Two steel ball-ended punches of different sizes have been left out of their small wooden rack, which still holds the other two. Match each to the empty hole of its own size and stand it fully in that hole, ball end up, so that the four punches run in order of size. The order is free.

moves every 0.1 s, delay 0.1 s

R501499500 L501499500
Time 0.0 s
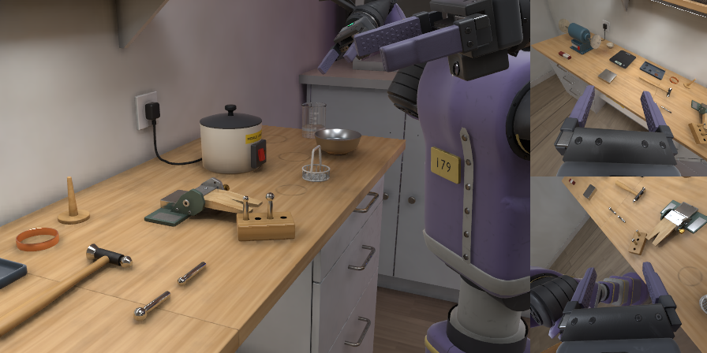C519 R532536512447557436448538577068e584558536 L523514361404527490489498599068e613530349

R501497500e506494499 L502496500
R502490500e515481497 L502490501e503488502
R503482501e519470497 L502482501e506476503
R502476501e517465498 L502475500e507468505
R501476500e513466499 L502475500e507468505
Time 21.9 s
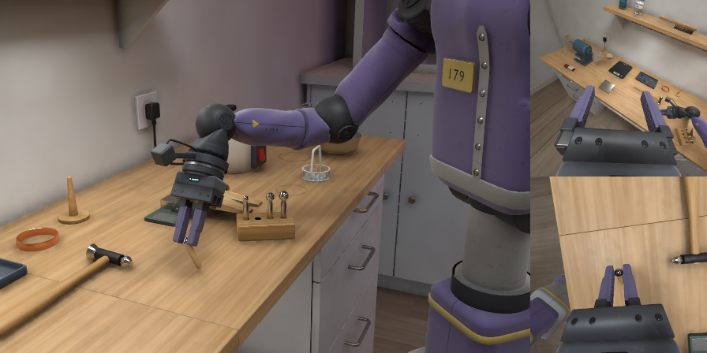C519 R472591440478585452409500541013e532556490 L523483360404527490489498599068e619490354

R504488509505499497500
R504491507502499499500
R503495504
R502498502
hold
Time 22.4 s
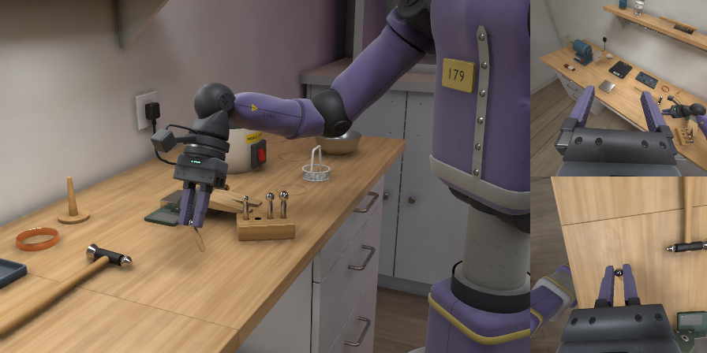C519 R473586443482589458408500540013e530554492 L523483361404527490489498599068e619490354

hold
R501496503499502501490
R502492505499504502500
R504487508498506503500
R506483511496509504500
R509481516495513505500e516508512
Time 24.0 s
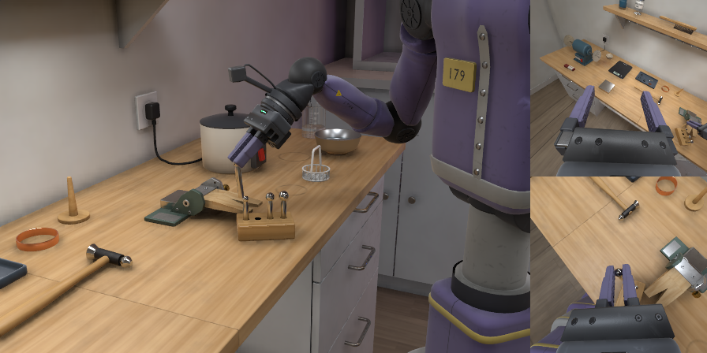C519 R489570472434568467452496588011e566562510 L523483361404527490489498599068e619490354

R516513524495515506500
R511519517496512505500
R507523509498508503500
R504520504499504502500
R502513502
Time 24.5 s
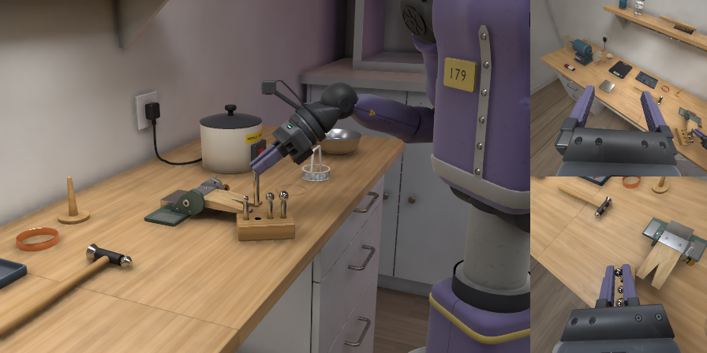C519 R496578483422559479474500597011e586562505 L523483361404527490489498599068e619490354

R501507501
R501503501
R501501501
hold
hold
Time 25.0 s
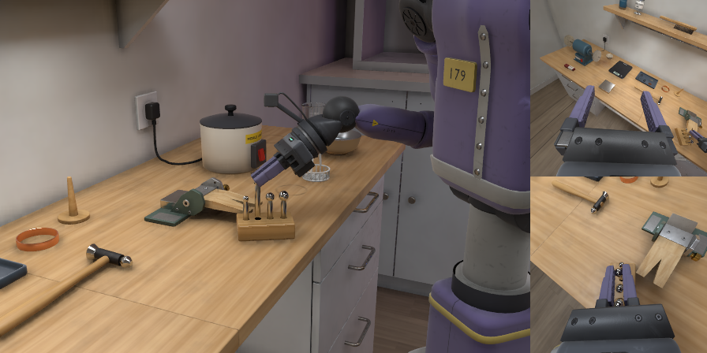C519 R496583483421558480475500597011e588562503 L523483361404527490489498599068e619490354

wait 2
R501501501
R501502501
R501503501
R501503501
R501503501
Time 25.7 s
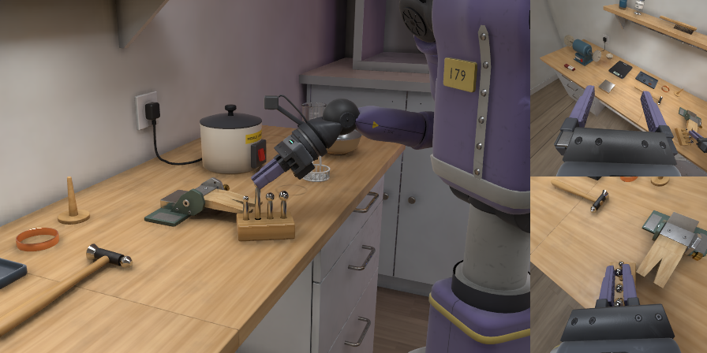C519 R496584483421558480475500597011e588562503 L523483360404527490489498599068e619490354

R501503501
hold
hold
hold
R500503501
R500506501
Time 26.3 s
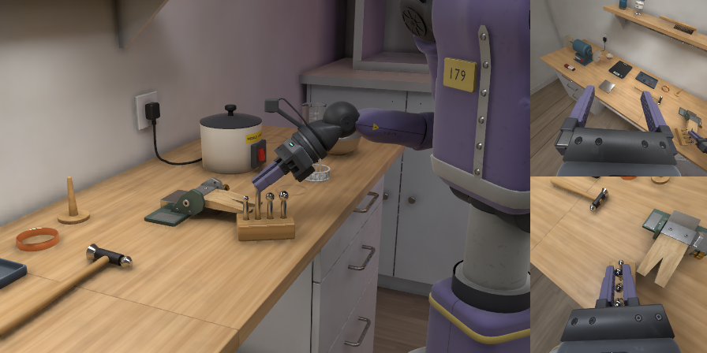C519 R496585483421558480475500597011e588562503 L523483360404527490489498599068e619490354

R501508501
R501508501500500499500
R501507501
R501504501500500500525
R501502501
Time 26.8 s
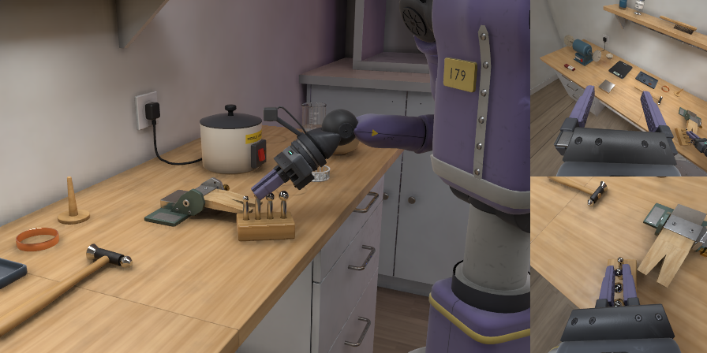C519 R496589483422559480475500597011e588562503 L523483360404527490489498599068e619490354

hold
hold
hold
hold
R500495501500500500508
R501490501500500500524
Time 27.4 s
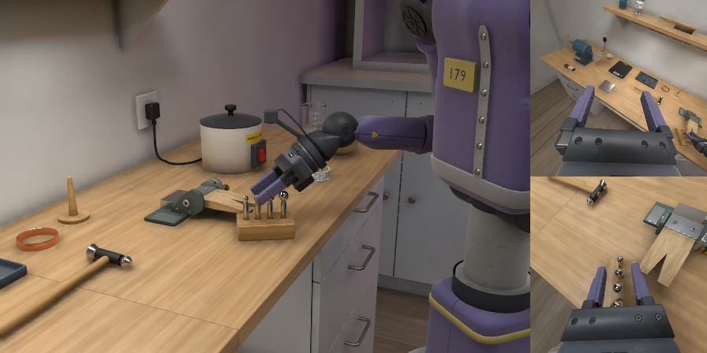C519 R496589483422559480475500597036e588562502 L523483360404527490489498599068e619490354

R502484501500498500500
R504479501500495500521
R506475501500491500500
R508474501500487500500
R509477501499487500500
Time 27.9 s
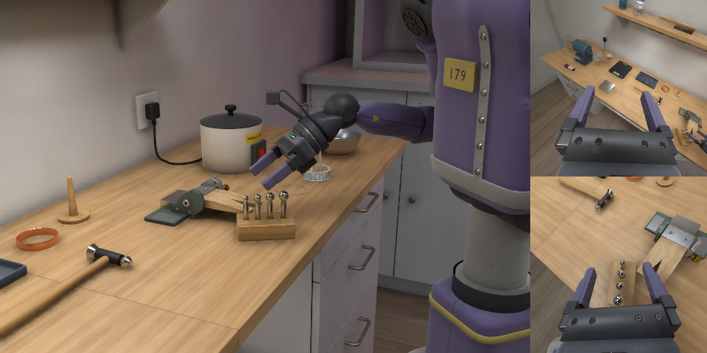C519 R497580483423559474468500595068e588560508 L523483360404527490489498599068e619490354

R508481501499489500500
R506487500500492500500
R505492500500495500500
hold
hold
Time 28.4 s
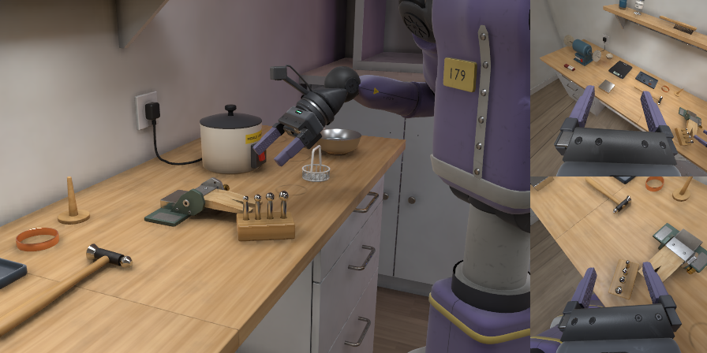C519 R501571483430559461451500587068e587552520 L523483361404527490489498599068e619490354

hold
R501499501
hold
hold
hold
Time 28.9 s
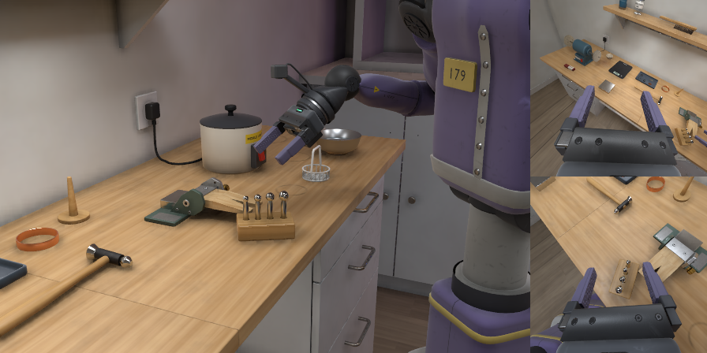C519 R501571483430559460451500587068e587552520 L523483361404527490489498599068e619490354

hold
hold
hold
hold
hold
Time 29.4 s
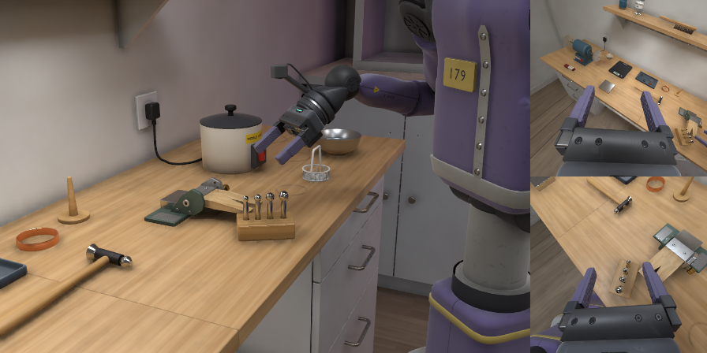C519 R501571483430559460451500587068e587552520 L523483361404527490489498599068e619490354

done
